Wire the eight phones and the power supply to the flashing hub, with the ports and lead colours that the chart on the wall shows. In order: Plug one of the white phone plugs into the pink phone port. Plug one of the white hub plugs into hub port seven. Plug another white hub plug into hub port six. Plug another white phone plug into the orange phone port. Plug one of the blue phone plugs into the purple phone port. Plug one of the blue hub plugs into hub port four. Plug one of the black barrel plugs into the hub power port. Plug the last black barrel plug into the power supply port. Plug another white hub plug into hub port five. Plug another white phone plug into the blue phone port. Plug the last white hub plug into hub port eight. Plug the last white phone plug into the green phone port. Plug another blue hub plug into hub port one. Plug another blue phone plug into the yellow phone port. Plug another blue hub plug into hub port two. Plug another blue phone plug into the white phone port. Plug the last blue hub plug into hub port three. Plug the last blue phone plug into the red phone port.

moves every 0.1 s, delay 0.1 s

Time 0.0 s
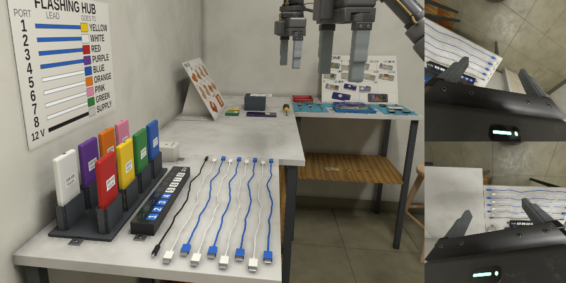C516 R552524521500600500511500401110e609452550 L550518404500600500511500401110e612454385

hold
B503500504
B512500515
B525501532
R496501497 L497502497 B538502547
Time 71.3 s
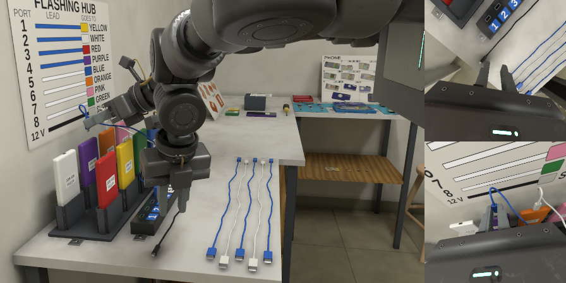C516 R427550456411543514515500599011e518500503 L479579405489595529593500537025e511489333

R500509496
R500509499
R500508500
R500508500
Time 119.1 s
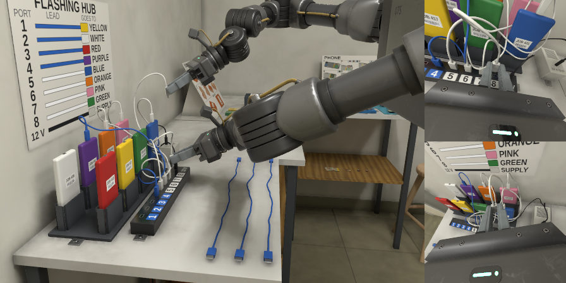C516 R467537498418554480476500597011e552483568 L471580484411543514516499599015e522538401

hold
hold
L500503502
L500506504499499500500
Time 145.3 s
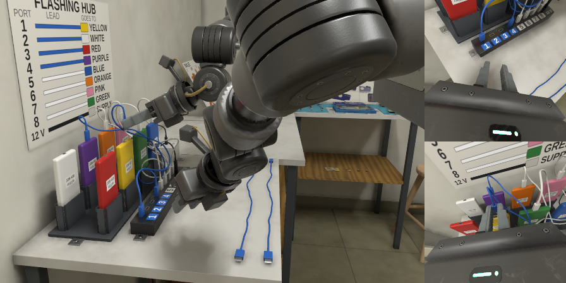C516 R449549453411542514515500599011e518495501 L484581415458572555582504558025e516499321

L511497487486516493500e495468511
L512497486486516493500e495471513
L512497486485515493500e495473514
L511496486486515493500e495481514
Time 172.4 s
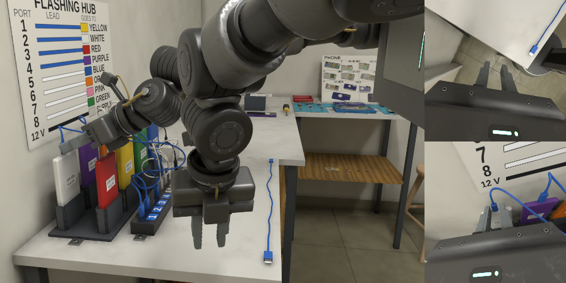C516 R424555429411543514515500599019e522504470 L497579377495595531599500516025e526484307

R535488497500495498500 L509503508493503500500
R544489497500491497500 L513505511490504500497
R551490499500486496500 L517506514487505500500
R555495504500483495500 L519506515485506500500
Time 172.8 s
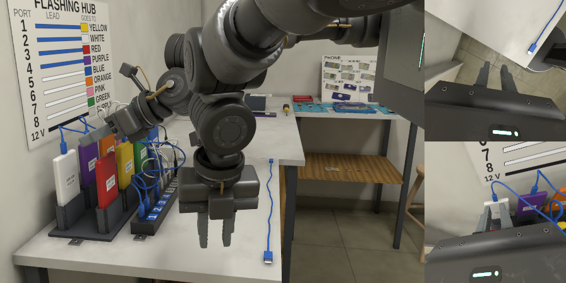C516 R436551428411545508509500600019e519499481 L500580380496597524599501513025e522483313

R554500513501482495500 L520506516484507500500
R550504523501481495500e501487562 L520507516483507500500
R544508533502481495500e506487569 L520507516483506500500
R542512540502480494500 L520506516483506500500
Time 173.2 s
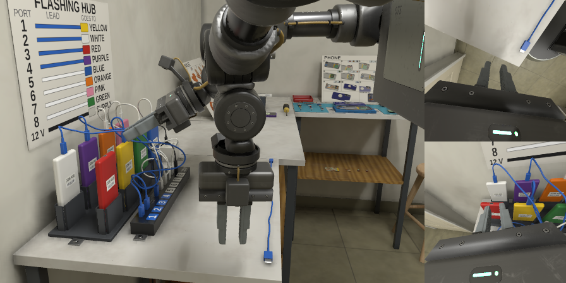C516 R457550432414549488485499599019e518495502 L507582386497600504600502504022e512480332

R541513545502480494500 L520506516484507500500
R540513546502481495500 L520506516484507500500
R540513546502481496500 L520506516484507500500
R541513545502480496500 L520505515484506501500
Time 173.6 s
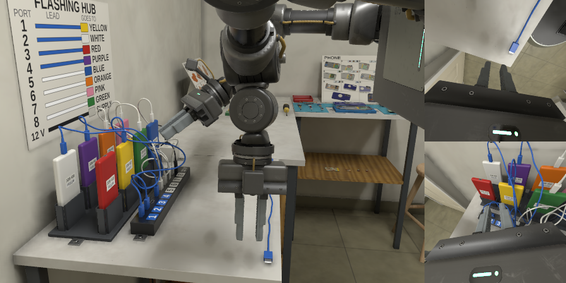C516 R472554448423555469461498592019e525493532 L515585392497598483600502495022e506480357

R541512546501480495500 L518504514485506500500e503505566
R540512546501480495500 L516504513487505500500e506500559
R539512545502481495500 L511503509490503500500e508499547
R538513542504482495500 L507502505494502500500e507497531
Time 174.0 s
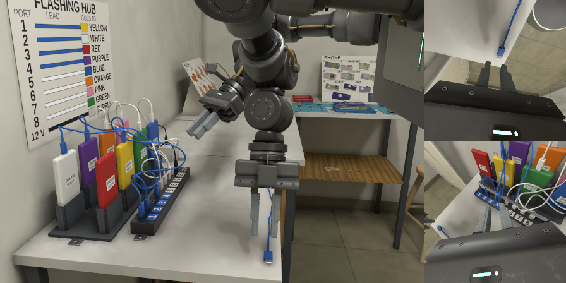C516 R487559466436561452439499579019e542497560 L522587397495593464599500486022e506482382

R535514538507485494500 L504501502497501500500
R532515535511487493500
R529515531514489491500
R526515529517491491500e501477500
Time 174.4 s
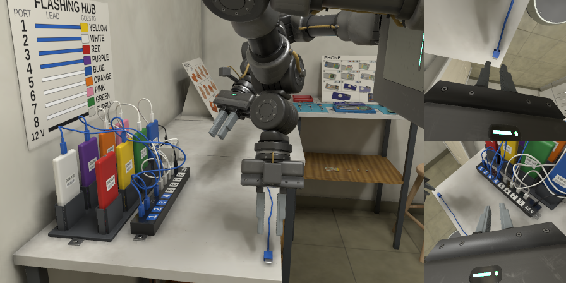C516 R501564481451569447424497565019e557496574 L524587399494591458599500485022e508481391

R524515528518492491500
R524516528519492491500
R525516527519493490500
R524515528520493490500
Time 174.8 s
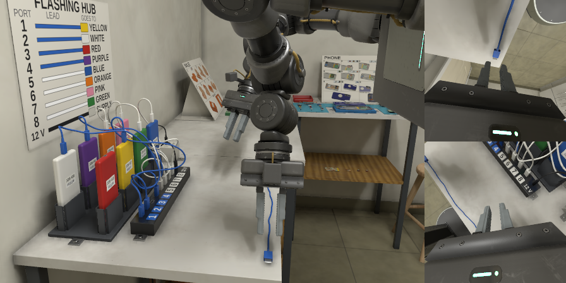C516 R510570492465584459417493555019e557488574 L524587399494591459599500485022e508481391

R524514528520493490500
R524514528519493491500
R524514529519493491500
R524513529519492491500e481488480
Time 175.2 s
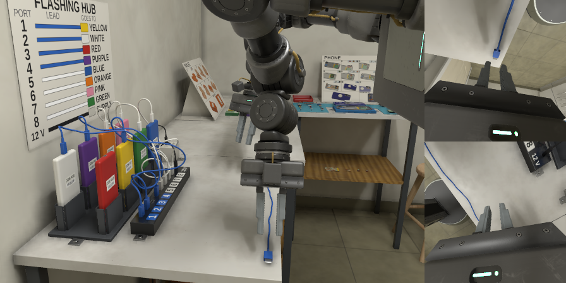C516 R520575502479595479411490545019e553483569 L524587399494591459599500485022e508481391

R524513529520492490500
R524512528519493491500
R524512529519493491500
R523511529519493491500
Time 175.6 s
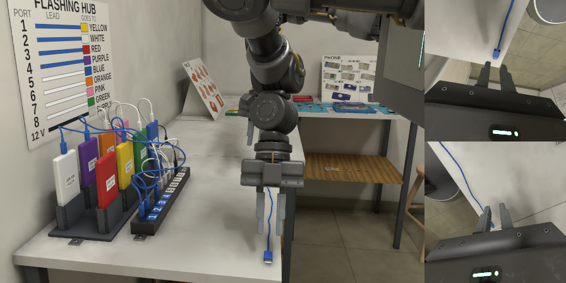C516 R529580513492600502406492534019e546479562 L524587399494591459599500485022e508481391

R524512529519493491500
R523511528519493491500
R521510525517493492500
R517507521515494493500e481509475
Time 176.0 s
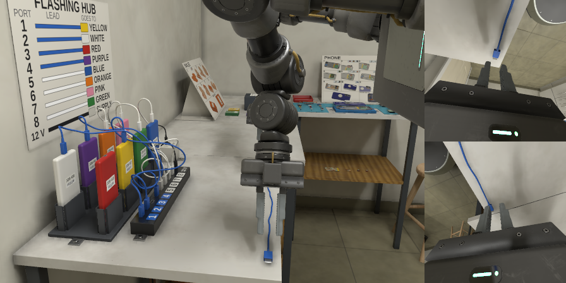C516 R538585524501597526403495523019e538481554 L524587399494591459599500485022e508481391

R514506516511496494500e486507481
R509503511508498496500
R505502505504499498500
hold
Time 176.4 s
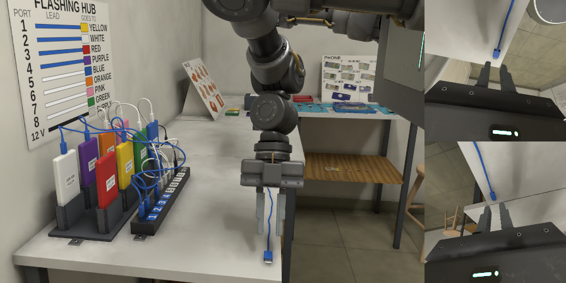C516 R543587531507591541401500517019e533484547 L524587399494591459599500485022e508481391

R500500500
hold
hold
hold
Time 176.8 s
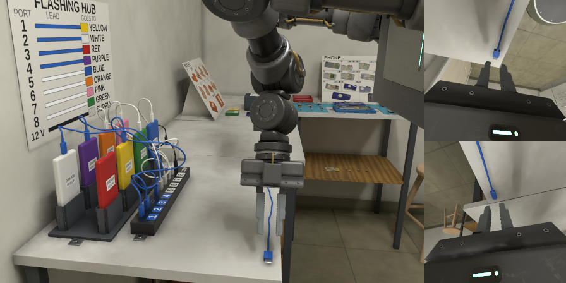C516 R544587532507591542401500516019e532484546 L524587399494591459599500485022e508481391

R500500499
L500500499
R501500499
R501500499
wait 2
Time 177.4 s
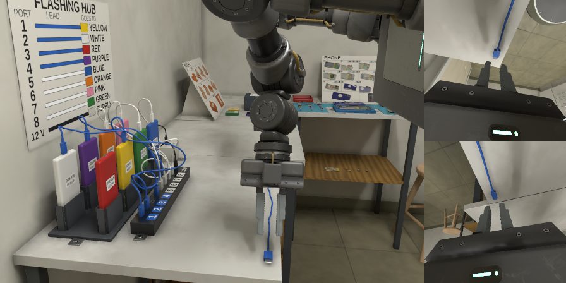C516 R544587531507591542401500516019e532484546 L524587399494591459599500485022e508481391

hold
R500503500 L500503500
R500507501 L500508499
R499513501500499500500 L500514499
R499518501 L499518500
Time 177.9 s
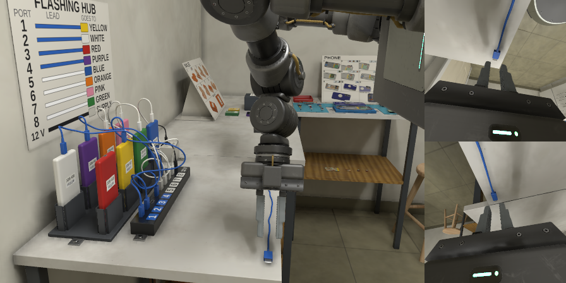C516 R544589531507591542401500516019e532486546 L524589398494591459599500485022e508482391

R499520501 L499519500500499500500
R500518501 L500517500
R500512500 L500513500
R501508500 L501508500
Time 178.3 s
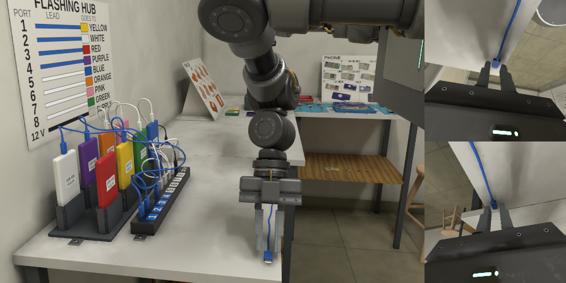C516 R543596532507591542401500515019e531492545 L523596398494591458599500486022e507488391

L500504500
hold
R500500500
hold
R500500500500500501481 L500500500500500500478
hold
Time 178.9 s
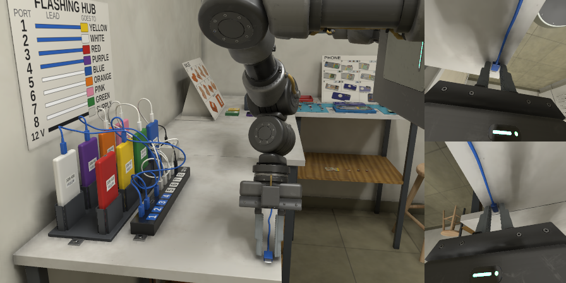C516 R543598532507591542401500515019e531494545 L523598398494591459599500486022e507490392

hold
hold
hold
hold
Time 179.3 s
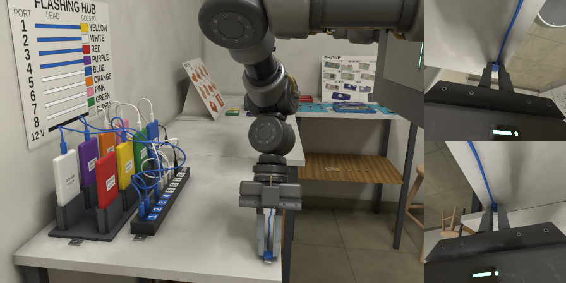C516 R543598532506591542401500515011e531494545 L523598398494591458599500486015e507490392

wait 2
R500497499 L500497500
R500494499499500500500 L501494501
R499489497497500500500 L501489503503500500500
R499485495493501501500 L501485505507499499500
R498481491489502502500 L500481507512498499500
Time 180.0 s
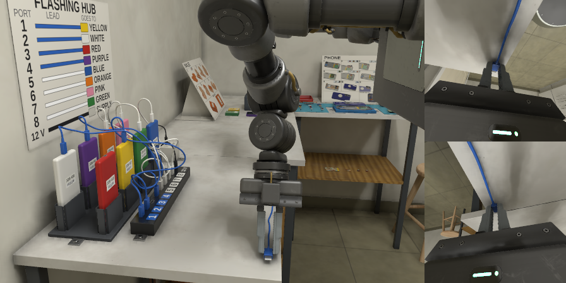C516 R543596531506591541401500515011e532492546 L524596399494591459599500486015e507489391

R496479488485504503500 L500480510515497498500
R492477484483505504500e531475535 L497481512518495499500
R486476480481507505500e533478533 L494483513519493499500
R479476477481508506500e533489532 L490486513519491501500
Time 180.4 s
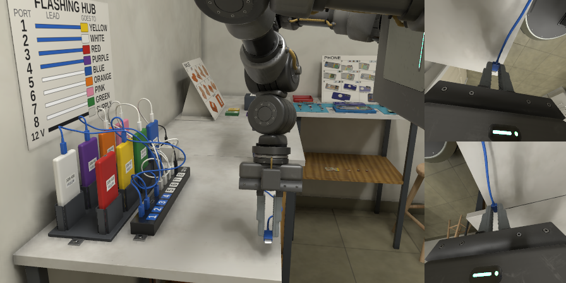C516 R542588527504597524402499520011e541484558 L523589403497597476599501489015e506481378

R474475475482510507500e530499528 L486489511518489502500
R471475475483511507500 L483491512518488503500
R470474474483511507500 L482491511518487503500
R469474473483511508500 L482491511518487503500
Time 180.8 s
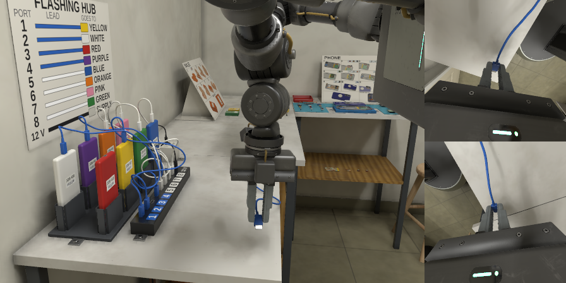C516 R533578518497600500405497532011e552480568 L518584407496600500600504504015e506479360

R468473473483512508500 L482491510518487503500e506507458
R468473473483512508500 L481491511518488504500e507508461
R467473473483512508500 L481491511518487504500e509510461
R467475472484511508500 L481491510518487504500
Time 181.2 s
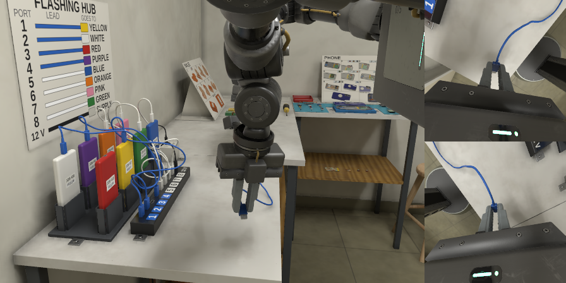C516 R520568508485597479412497547011e557479572 L511580411490597522597505522015e508481344

R465475469485512509500 L481490510518487503500
R463476465487513510500e489498492 L480489511517488504500
R461479461489515511500 L480492511516487505500
R459481459491516511500 L479494512515486506500
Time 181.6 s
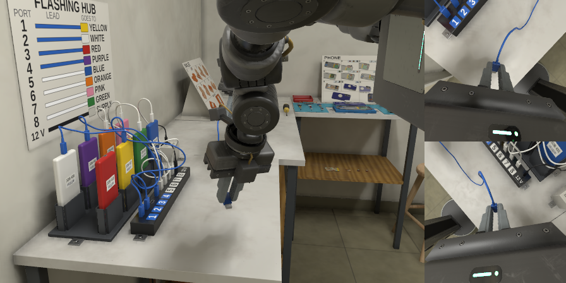C516 R507558496470589464421498561011e557480572 L504577416480589541592503539015e512486332

R457482458492517511500 L478496514513485507500
R456482457492517512500 L477498516511484508500
R457482457492517512500e465495461 L477499517510483510500
R457482457493517512500 L477501517509482510500
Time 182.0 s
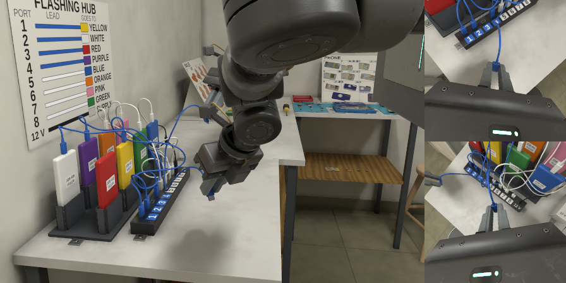C516 R491551480450579463437496577011e545479562 L495575421463578550582502557015e513494328

R457481457493517512500 L476501517508482510500
R457481456493517512500 L476501517508482510500
R458481458493517512500 L476501517508482510500e494525523
R462483463494516511500 L477501517508482511500e495526523
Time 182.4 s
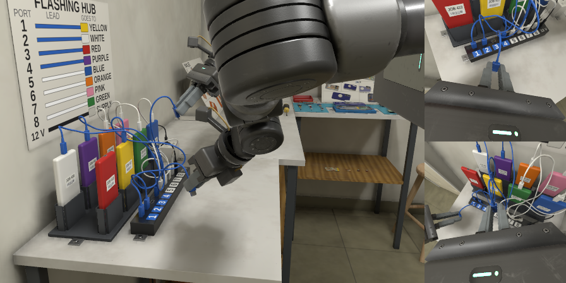C516 R474544463432566469456496590011e532477544 L486575427442567547566504575015e511503334

R468485468495514509500 L477500516508482511500e496525525
R476489476496510507500 L478501516508482510500
R485493484498506505500 L478501516508483510500
R492497493499503503500 L477504517507483509500
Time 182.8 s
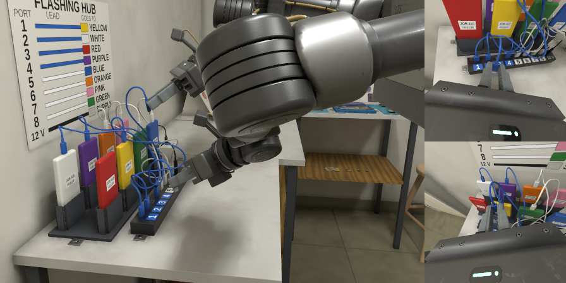C516 R462538450420556478473499596011e524476525 L477576433424553537546503589015e509513344

L477507516505483507500
L479510514503485504500
L482510511501487503500
L487509508500491501500
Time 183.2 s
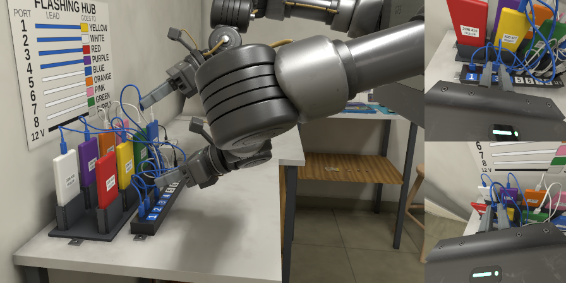C516 R460537449418554480476500597011e523477522 L468578439413543523525500597015e508520357

L492507505500494501500
L496504503500497500500
hold
hold
